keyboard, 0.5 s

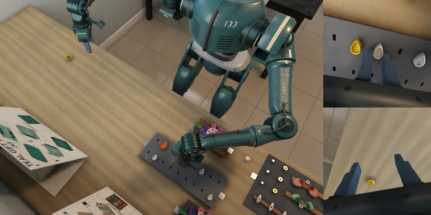R -329 804 794, -1 100 -1, 7 -1 -100, 62. L 102 932 275, 0 100 0, 81 0 -59, 16. Base. Camera 962, 1 87 50, 100 -1 0

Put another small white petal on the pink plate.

L> d1 r23 w1 e1 x4
